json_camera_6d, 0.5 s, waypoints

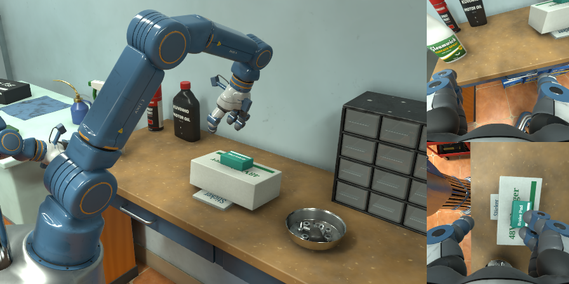R 31 -51 1183, -32 80 51, 65 -21 73, 71, tips 0 -47 116, 15 46 118, -16 46 117. L -395 48 1259, 63 19 75, 65 39 -65, 115, tips 0 72 115, 15 -70 117, -15 -71 117. Camera 1606, -1 -91 -41
{"right": {"position": [0.031, -0.051, 1.183], "rotation": [-0.686, -0.569, 0.454, 0.653, -0.205, 0.729], "gripper": 0.071, "thumb": [0.000, -0.047, 0.116], "index": [0.015, 0.046, 0.118], "middle": [-0.016, 0.046, 0.117]}, "left": {"position": [-0.395, 0.048, 1.259], "rotation": [0.417, -0.901, -0.122, 0.654, 0.390, -0.648], "gripper": 0.115, "thumb": [0.000, 0.072, 0.115], "index": [0.015, -0.070, 0.117], "middle": [-0.015, -0.071, 0.117]}}

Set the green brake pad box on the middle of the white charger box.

{"done": true}
